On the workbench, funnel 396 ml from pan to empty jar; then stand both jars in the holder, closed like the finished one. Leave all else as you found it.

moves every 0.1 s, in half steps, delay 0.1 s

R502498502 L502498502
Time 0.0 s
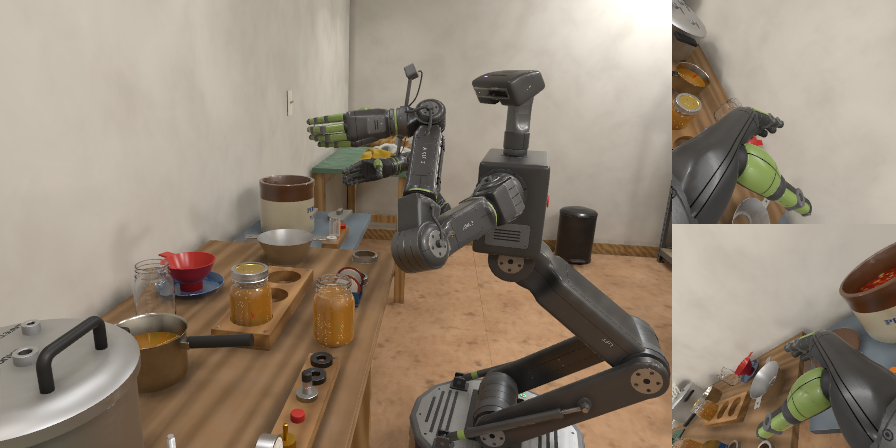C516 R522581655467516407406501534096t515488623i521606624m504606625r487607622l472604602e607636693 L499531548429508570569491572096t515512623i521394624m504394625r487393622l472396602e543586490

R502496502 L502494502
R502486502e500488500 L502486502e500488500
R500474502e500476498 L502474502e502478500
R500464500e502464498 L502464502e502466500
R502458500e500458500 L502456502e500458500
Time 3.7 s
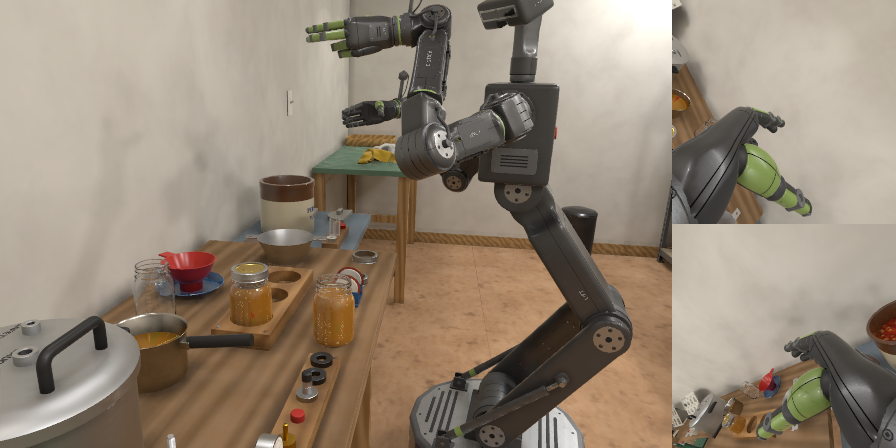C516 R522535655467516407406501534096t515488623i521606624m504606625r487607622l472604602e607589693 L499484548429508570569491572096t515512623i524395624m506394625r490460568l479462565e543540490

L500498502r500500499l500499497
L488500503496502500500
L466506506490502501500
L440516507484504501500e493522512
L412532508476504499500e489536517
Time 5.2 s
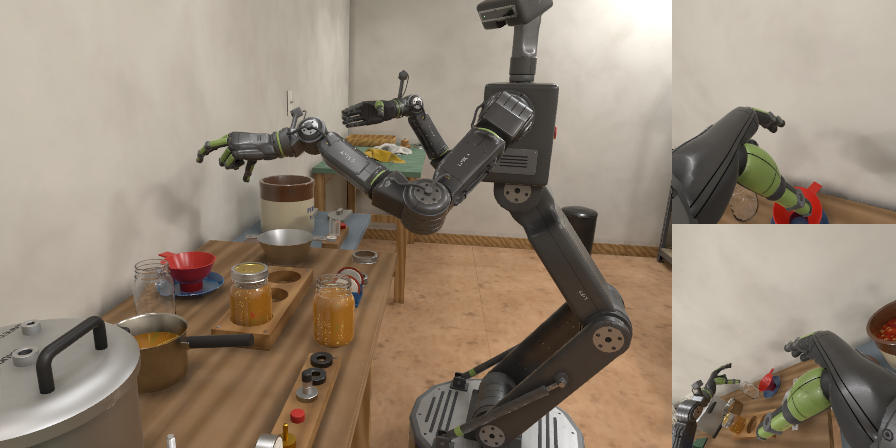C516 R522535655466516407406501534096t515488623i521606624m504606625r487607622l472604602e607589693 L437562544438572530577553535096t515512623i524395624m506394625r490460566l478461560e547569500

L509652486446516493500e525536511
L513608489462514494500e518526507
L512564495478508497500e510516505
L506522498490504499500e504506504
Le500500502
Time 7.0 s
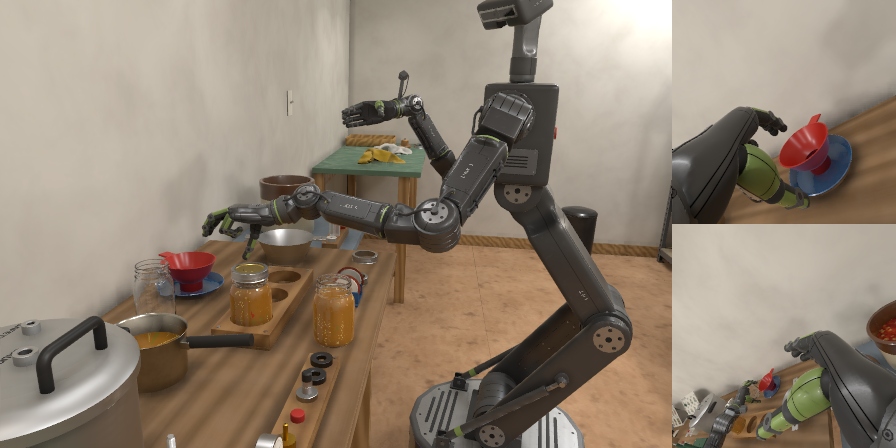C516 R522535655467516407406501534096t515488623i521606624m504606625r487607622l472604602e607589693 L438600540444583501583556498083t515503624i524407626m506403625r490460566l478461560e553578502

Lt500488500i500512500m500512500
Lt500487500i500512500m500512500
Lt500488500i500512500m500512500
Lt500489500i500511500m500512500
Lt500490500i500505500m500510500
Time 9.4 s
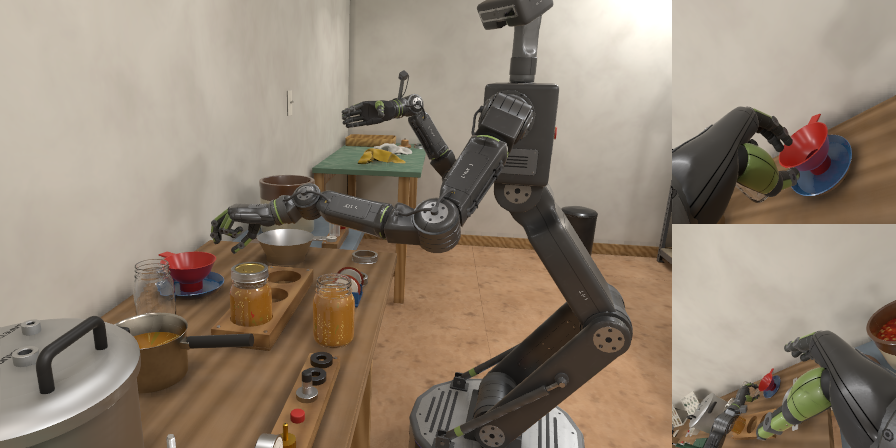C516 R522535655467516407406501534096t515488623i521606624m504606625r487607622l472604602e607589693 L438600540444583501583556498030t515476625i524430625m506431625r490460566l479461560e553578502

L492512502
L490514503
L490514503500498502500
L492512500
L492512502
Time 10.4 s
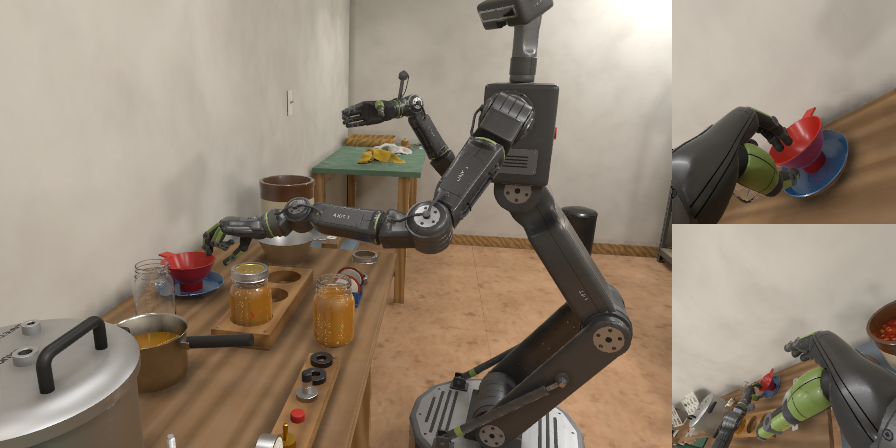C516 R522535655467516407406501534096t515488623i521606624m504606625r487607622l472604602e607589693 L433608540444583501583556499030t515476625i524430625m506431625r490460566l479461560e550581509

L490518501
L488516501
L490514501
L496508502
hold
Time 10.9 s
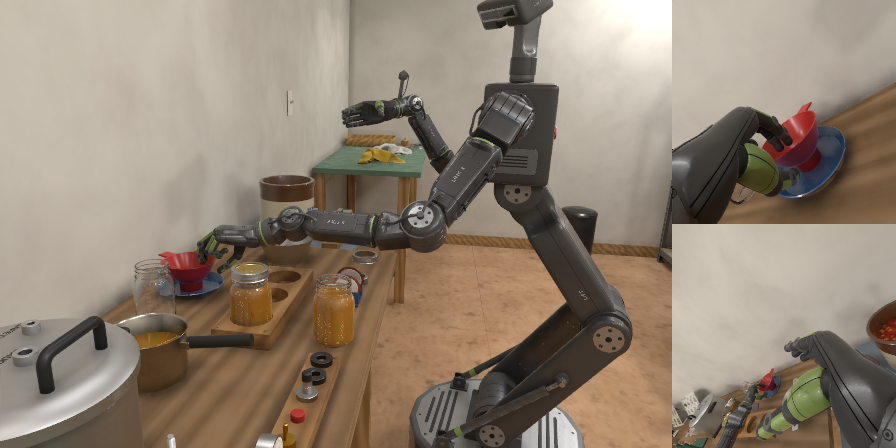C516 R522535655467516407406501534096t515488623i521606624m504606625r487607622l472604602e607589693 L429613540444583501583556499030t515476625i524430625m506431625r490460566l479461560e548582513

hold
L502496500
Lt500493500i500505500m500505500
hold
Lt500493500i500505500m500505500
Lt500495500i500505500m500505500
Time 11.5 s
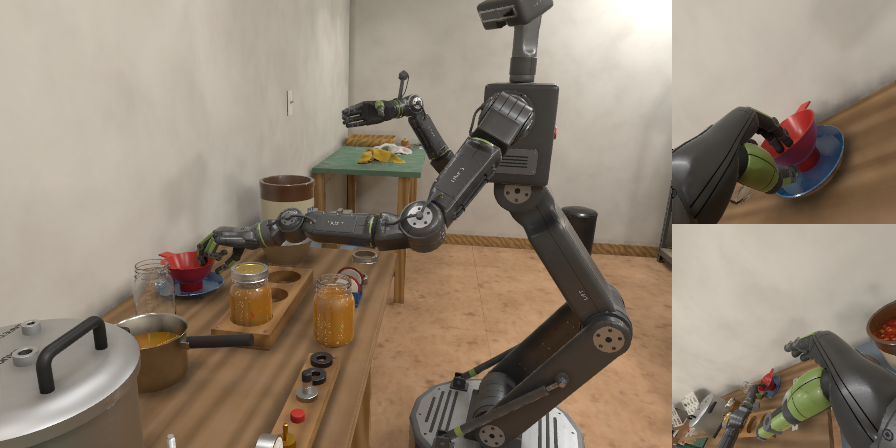C516 R522535655467516407406501534096t515488623i521606624m504606625r487607622l472604602e607589694 L429614540444583501583556499022t515471625i524434626m506435625r490460566l479461560e548582514

Lt500495500i500505500m500505500
Lt500495500i500506500m500505500
Lt500495500i500506500m500505500
Lt500495500i500506500m500505500
Lt500494500i500506500m500505500
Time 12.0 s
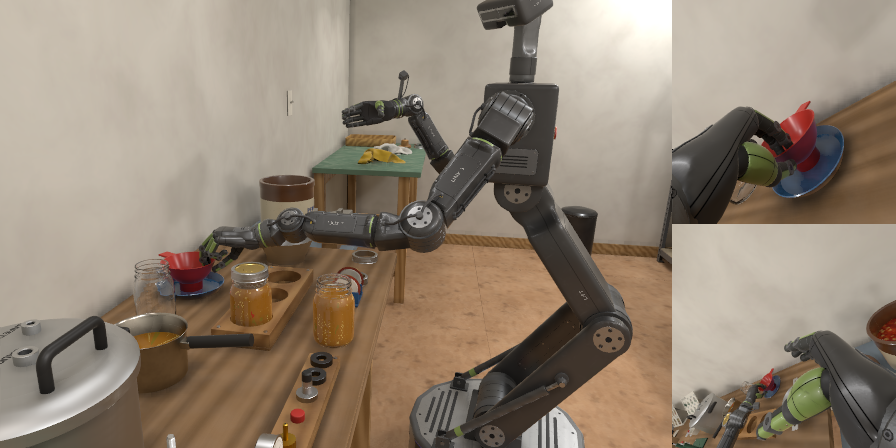C516 R522535655467516407406501534096t515488623i521606624m504606625r487607622l472604602e607589694 L429614540444583501583556499006t515463625i524442626m506442626r490460566l479461560e548582514

Li500506500m500505500
Lt501493497i499503498m500502498
Lt502485494i498506496m500505496r500500497l500500498
Lt503478490i497509495m499509494
Lr500500497l501500497
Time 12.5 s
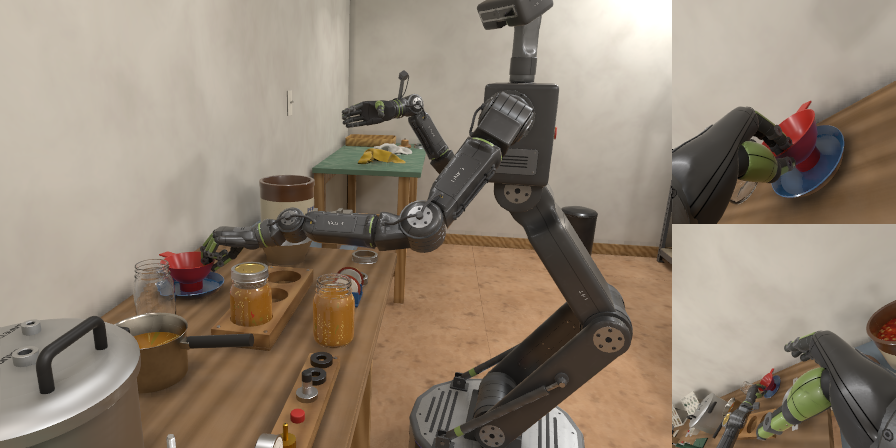C516 R522535655467516407406501534096t515488623i521606624m504606625r487607622l472604602e607589693 L429614540444583501583556499000t515459624i524446625m506445625r490460565l479461559e548582514

Li498511495r500500497
Ll501499498
Li498511496r500500497l500500498
Li497510496l500500498
Lr500500497l500500498
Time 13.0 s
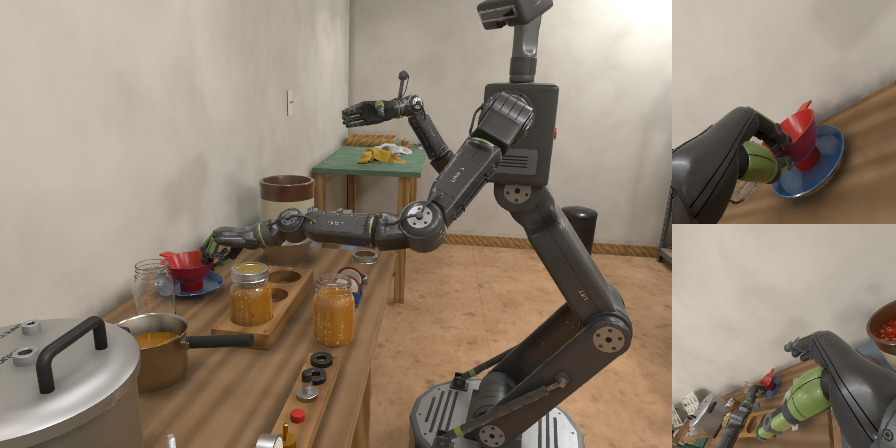C516 R522535655467516407406501534096t515488623i521606624m504606625r487607622l472604602e607589693 L429614540444583501583556499000t515458624i525447625m506446625r490460561l479460555e548582514

hold
Lr499499498l500499498
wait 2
Lr500499499l500499499
L502492500
L502476500
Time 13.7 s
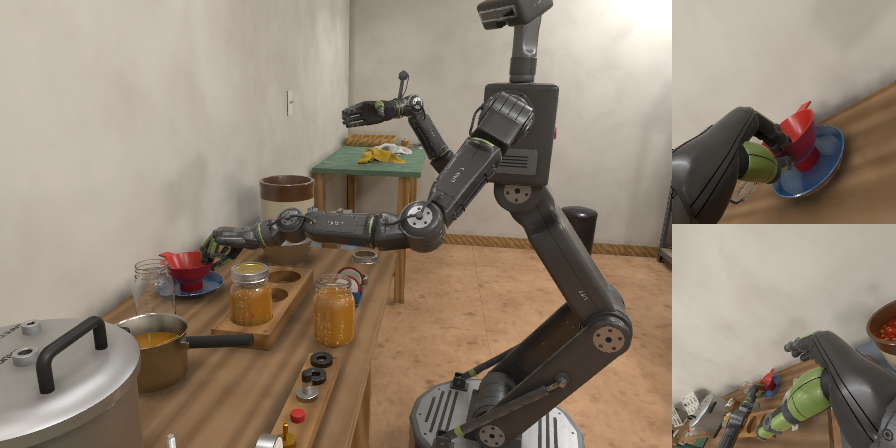C516 R522535655467516407406501534096t515488623i521606624m504606625r487607622l472604602e607589693 L429614540444583501583556499000t515458624i524446625m506446625r490459557l478459552e548582514

L502456500r500498499l500500499
L502438496
L503424488500498498500
L503412472500492496500e488456463
L502408458502490496500
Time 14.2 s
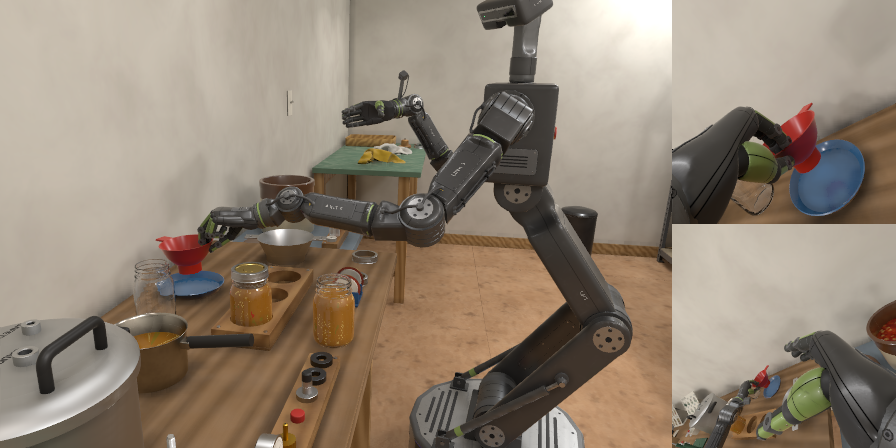C516 R522535655467516407406501534096t515488623i521606624m504606625r487607622l472604602e607589693 L429600538445583500583555500000t515458624i524446625m506446625r490457556l478458551e547578509

L499408444502488496500
L501414436502486494500
L500422426502482492500
L500432418500480492500
L499448410500480492500
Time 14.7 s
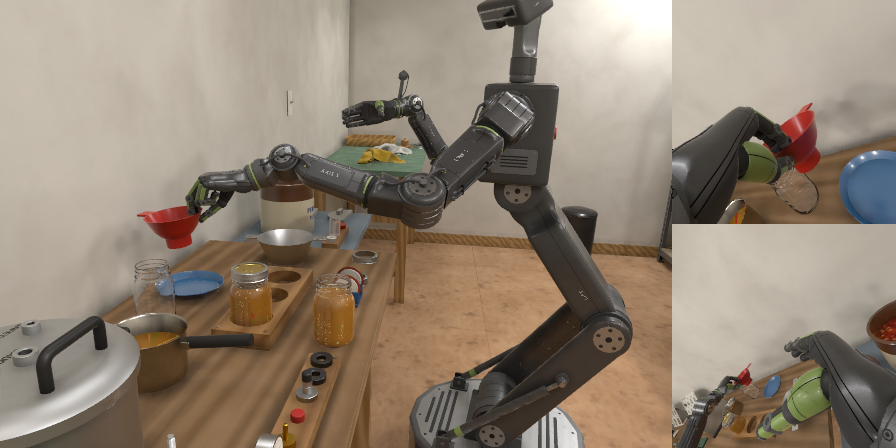C516 R522535655467516407406501534096t515488623i521606624m504606625r487607622l472604602e607589694 L428579522450586495585551511000t515458624i524446625m506446625r490457556l478458551e544565500

L501466410502480492500
L502492418502480492500
L501512432500484494500
L502518452500488496500
L502514470500492496500
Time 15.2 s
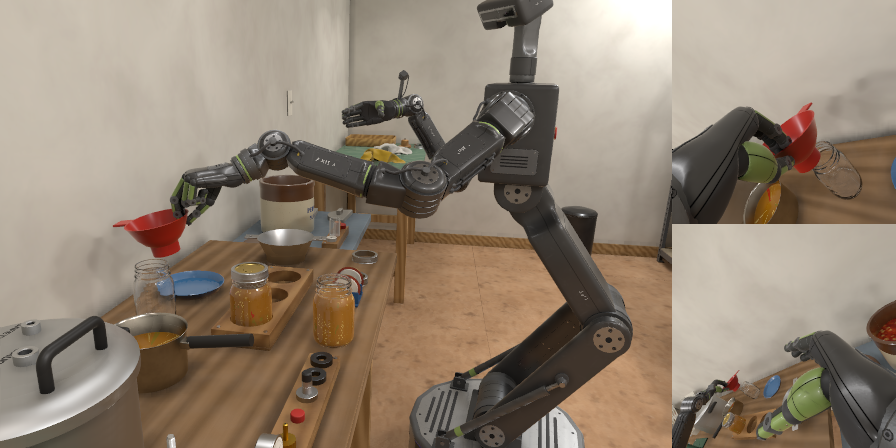C516 R522535655467516407406501534096t515488623i521606624m504606625r487607622l472604602e607589694 L428575498458590487586543527000t515458624i524446625m506446625r490457556l478458551e543559497

L503508488
hold
hold
L500494504
L491494510
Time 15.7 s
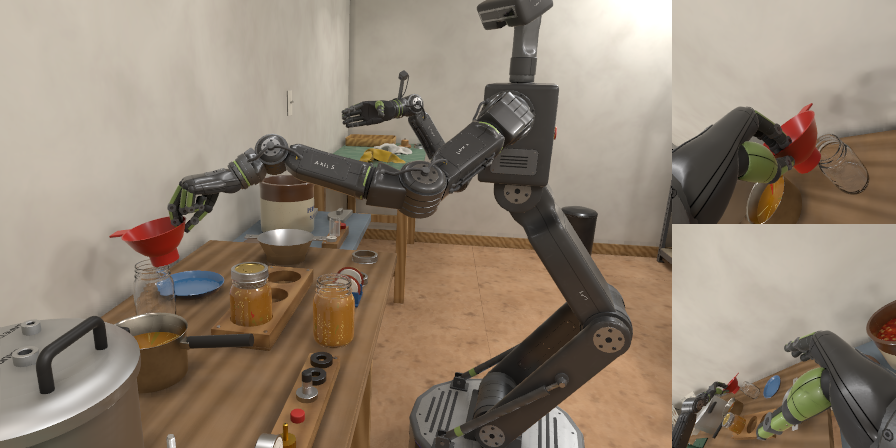C516 R522535655467516407406501534096t515488623i521606624m504606625r487607622l472604602e607589694 L428577495460591486586542530000t515458624i524446625m506446625r490457556l478458551e543559497

L481492519
L473492525502500498500i497511495
L469492528
L475500519502500498500
L485508511500500498500
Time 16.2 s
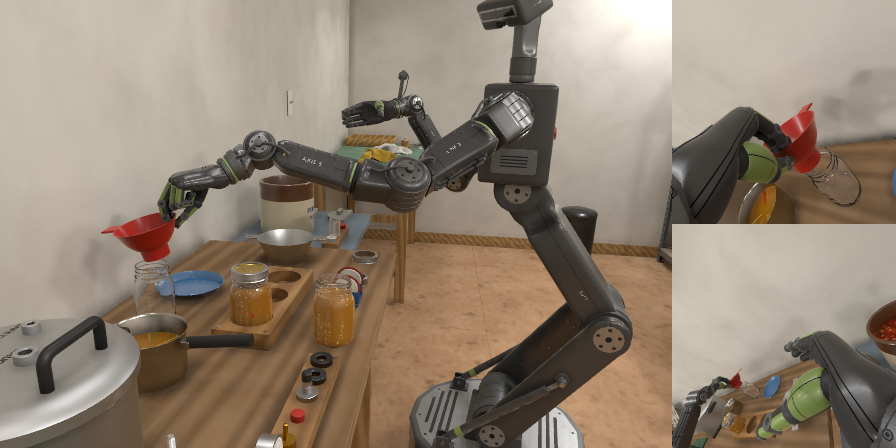C516 R522535655466516407406501534096t515488623i521606624m504606625r487607622l472604602e607589694 L421576500462591487586540530000t514458624i523446625m506446625r490457556l478458551e536558504

L496510504500500498500
L502510502
L504508500
L502506500
L498502500
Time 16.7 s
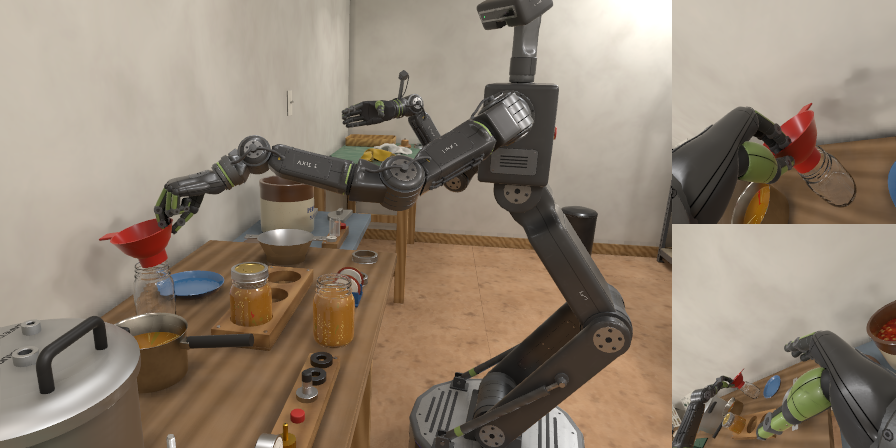C516 R522535655467516407406501534096t515488623i521606624m504606625r487607622l472604602e607589694 L419579501463592487587539530000t514458624i523446625m506446625r490457556l478458551e534558508

L494500498
L496500498498500504500
L500500500498500508500
L508506502495500514500
L514512503493500520500
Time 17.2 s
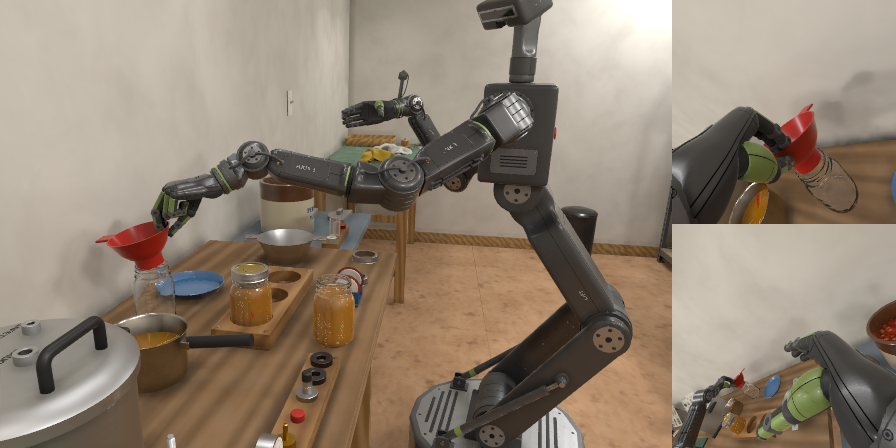C516 R522535655467516407406501534096t515488623i521606624m504606625r487607622l472604602e607589694 L418581500459590486585543530000t514458624i523446625m506446625r490457556l478458551e534558508

L516514505493500520500e529528481
L514514505493500518500e525524487
L512516505495500516500e522526493
L512520507497500514500e518528499
L512518505497500510500
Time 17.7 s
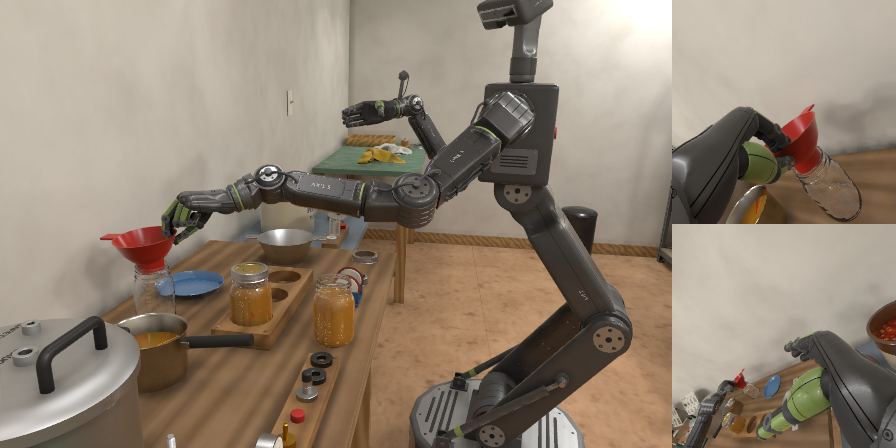C516 R522535655467516407406501534096t515488623i521606624m504606625r487607622l472604602e607589694 L421585501445581481577558527000t514458624i523446625m506446625r490457556l478458551e541566504

L510512503496500506500
L506504502
hold
L502496502
hold
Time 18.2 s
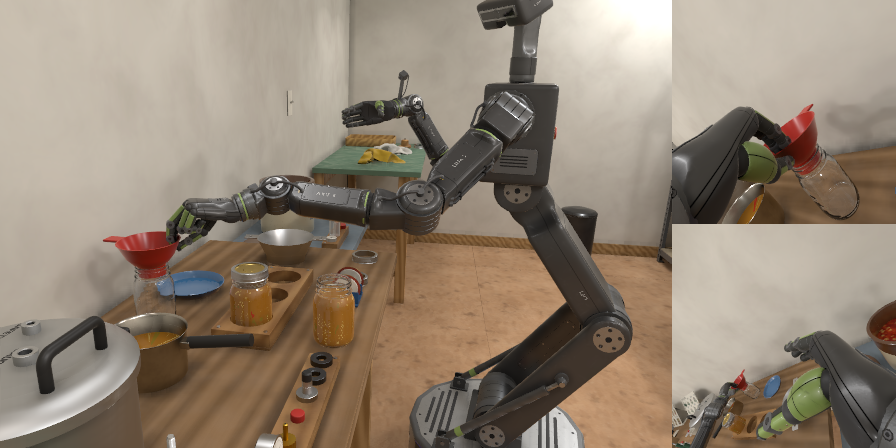C516 R522535655467516407406501534096t515488623i521606624m504606625r487607622l472604602e607589693 L422588501442579480574562526000t514458624i523446625m506446625r490457556l478458551e544569504

hold
hold
Lt502490497i499506498m500505498
Lt500501500i500501500m500501500
Lt500502500i500498500m500498500
Lt500504500i500496500m500496500
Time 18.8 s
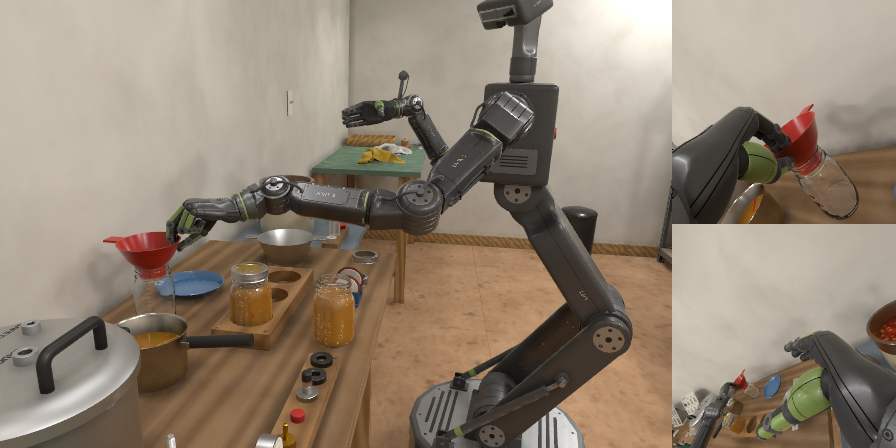C516 R522535655467516407406501534096t515488623i521606624m504606625r487607622l472604602e607589693 L422588502442579480575561526000t514460624i523445626m506445625r490457556l478458551e544570504

Lt500510500i501490500m500489500r500501502l500501501
Lt501515500i500488500m500488500r500504504l501503503
Lt501511500i500491500r500501505l501502505
Lr500501503
Lt500501500r500499504
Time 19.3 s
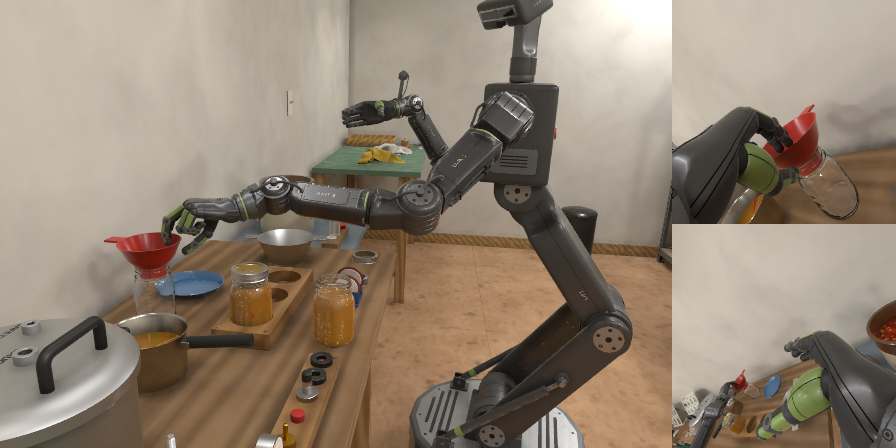C516 R522535655467516407406501534096t515488623i521606624m504606625r487607622l472604602e607589693 L422588502442579480575562526027t515474624i523433625m506432625r490459560l478461555e544570504

Ll500499503
Lr500500503
Ll500500502
Lr500500502
Lr500501501l501500501
Lr500501501l501500501
R506508504 Lr500501501
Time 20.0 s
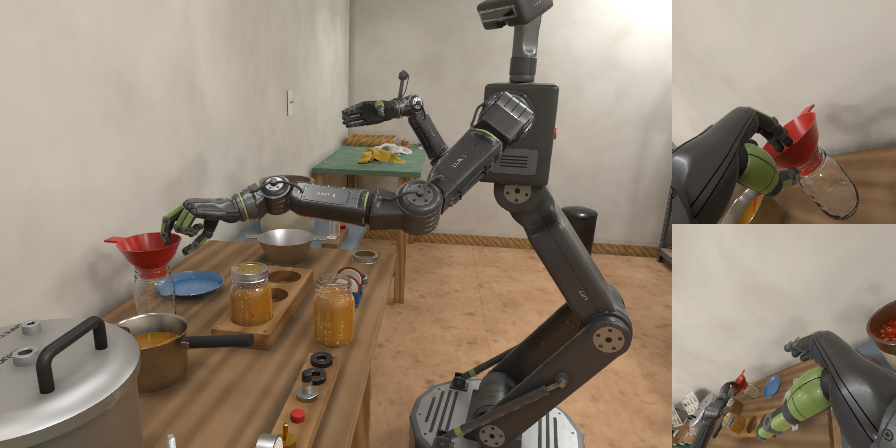C516 R522535655467516407406501534096t515488623i521606624m504606625r487607622l472604602e607589693 L422588502442579480575562526028t515475624i523432625m506431625r490459565l479460559e544570504

R508528508
R511552513
R515572519
R517588523e565536475
R519600525e567534469
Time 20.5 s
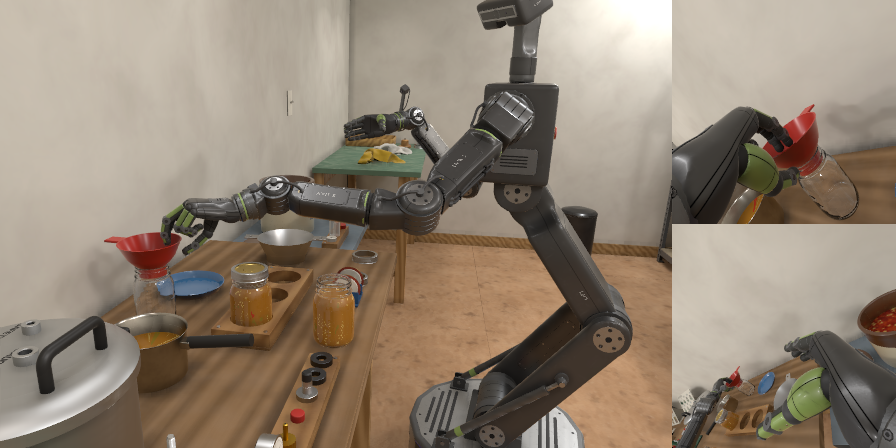C516 R524548658466516407406501534096t515488623i521606624m504606625r487607622l472604602e616594692 L422588502442579480575562526028t515475624i523432625m506431625r490460566l479461559e544570504

R517600523e563528471
R515588521e553520475
R513570517e537512480
R511552513e525508485
R508532510e514504491
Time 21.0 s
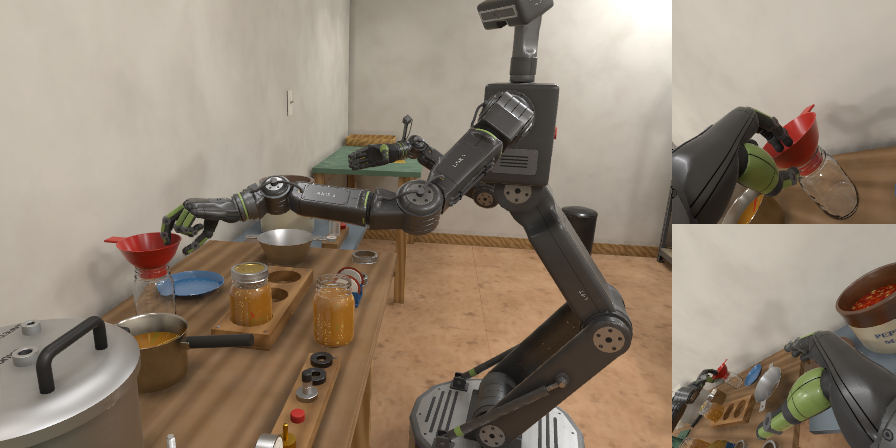C516 R528571663466516407406501534096t515488623i521606624m504606625r487607622l472604602e631601684 L422588502442579480575562526028t515475624i523432625m506431625r490460566l479461559e544570504

hold
R502500502
hold
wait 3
R506496502
hold
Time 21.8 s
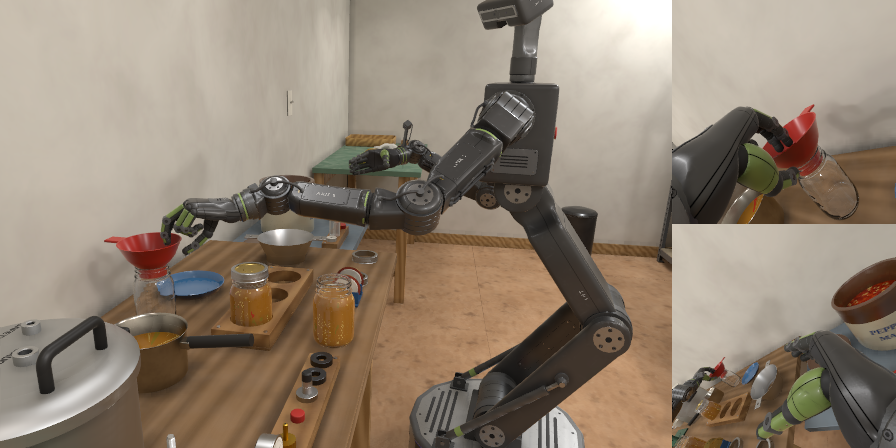C516 R528574664466516407406501534096t515488623i521606624m504606625r487607622l472604602e633601683 L422588502442579480575562526028t515475624i523432625m506431625r490460566l479461559e544570504

hold
hold
L512484503
L520470507
L530458508
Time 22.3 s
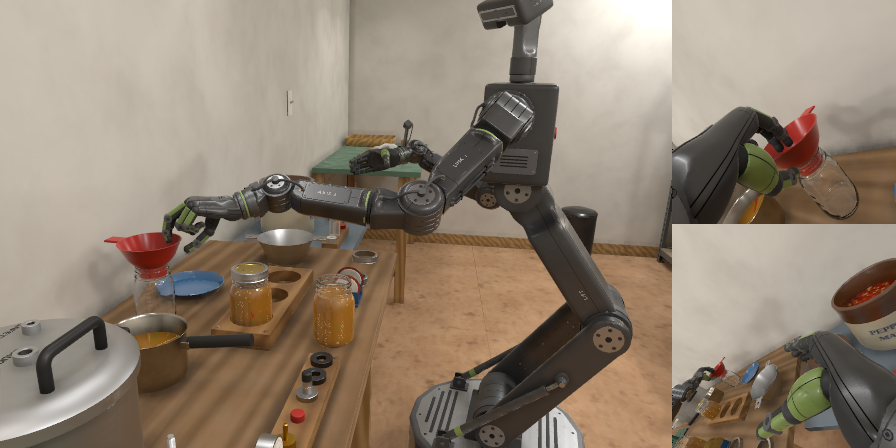C516 R528574664466516407406501534096t515488623i521606624m504606625r487607622l472604602e634601683 L423586502442579480574562526028t515475624i523432625m506431625r490460566l479461559e544569503

L535448512
L533434510
R502498502 L524426509
L514430505
L506436504e492472490
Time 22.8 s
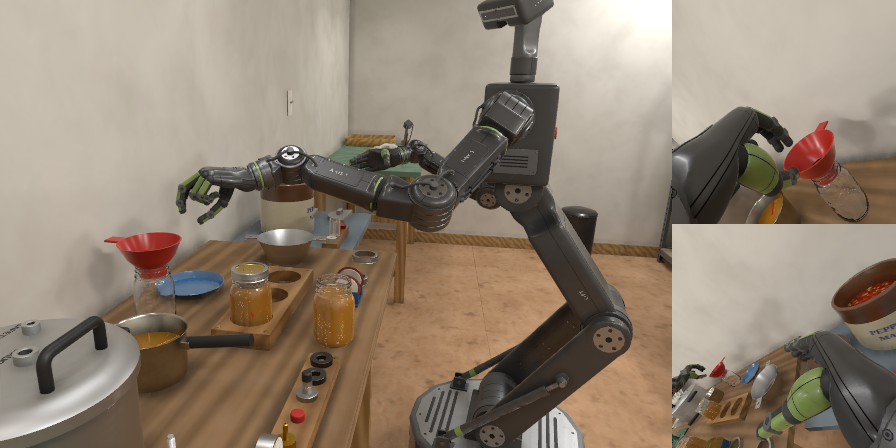C516 R528574664466516407406501534096t515488623i521606624m504606625r487607622l472604602e633601683 L430571504442579480574562526028t515475624i523432625m506431625r490460566l479461559e548565496

L502450502e490474493
L502464502e492484496
L502480500e496496500
L504490500
hold
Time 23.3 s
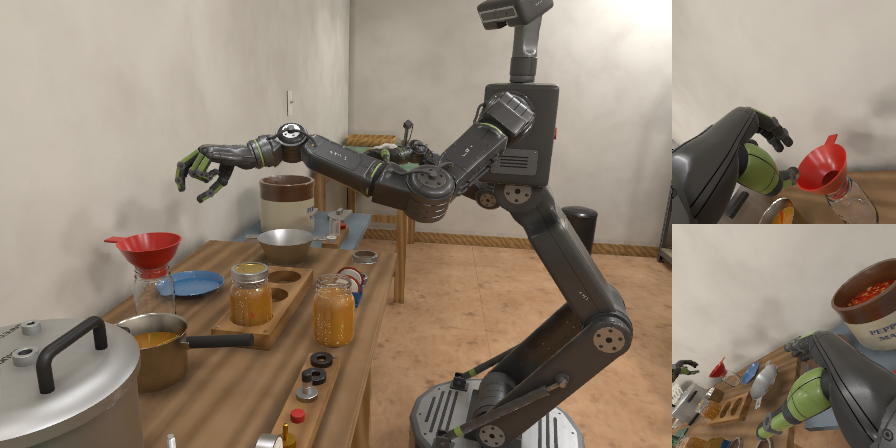C516 R528574664466516407406501534096t515488623i521606624m504606625r487607622l472604602e633602683 L430561504442579480575562526028t515475624i523432625m506431625r490460566l479461559e546560494

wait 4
L502498502
hold
hold
hold
B500502501
B499509503
B498519506
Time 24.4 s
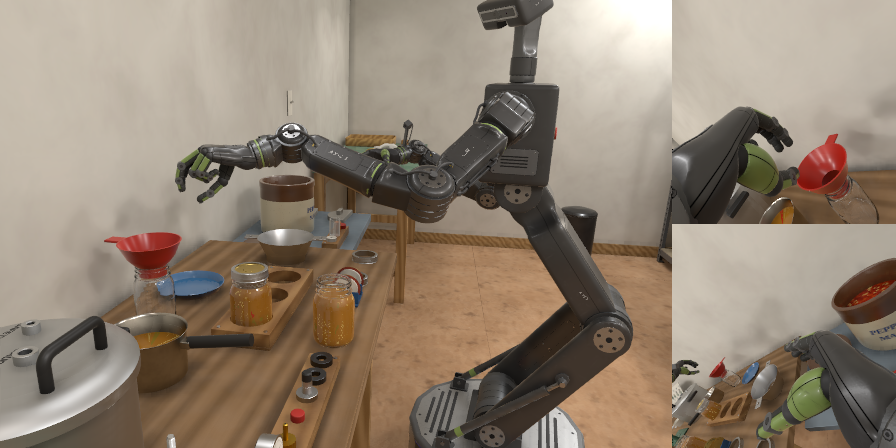C516 R528574664466516407406501534096t515488623i521606624m504606625r487607622l472604602e633602683 L431561504442579480574562526028t515475624i523432625m506431625r490460566l479461559e546561494

B496529509
L501502490502500500500 B495537512
L501502490 B494545515
B494550517
B493555518
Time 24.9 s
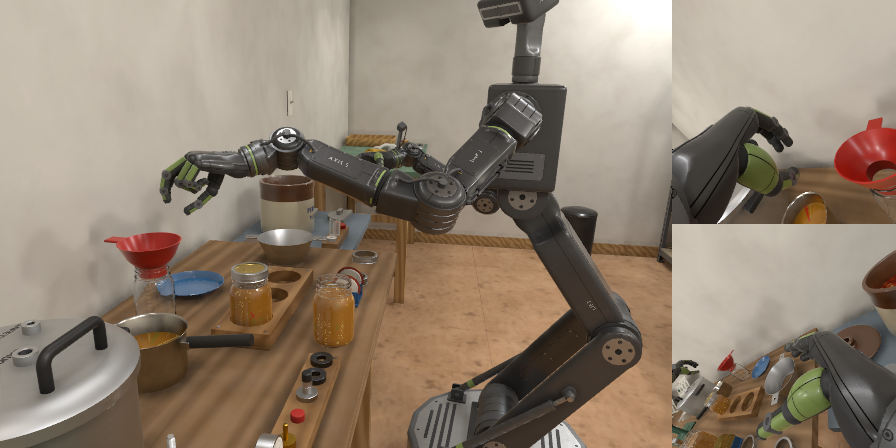C516 R521574641471516406405501530096t515488623i521606624m504606625r487607622l472604602e626602667 L431561477443579477573562529028t515475624i523432625m506431625r490460566l479461559e546561475

B492557519
B492558520
B493557519
B493555518
B493550517
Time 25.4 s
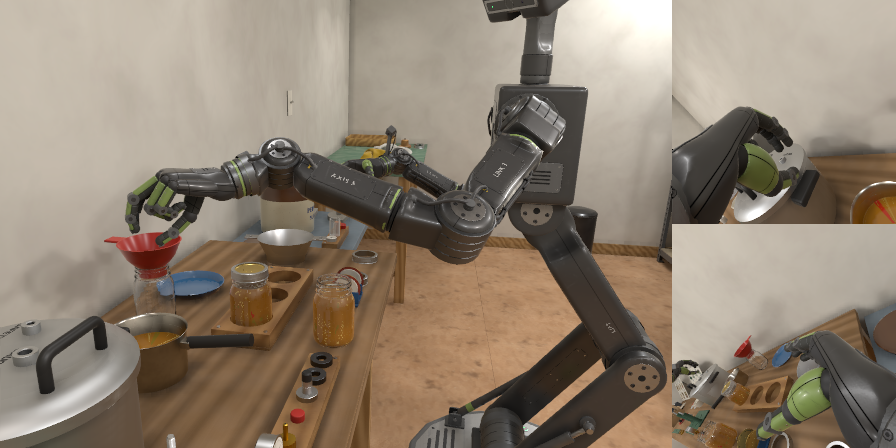C516 R511574602477516404403501523096t515488623i521606624m504606625r487607622l472604602e614602636 L433562431444579474571561534028t515475624i523432625m506431625r490460566l479461559e549561439

B494544515
B496537512
B497529509
B498520507
B499510504
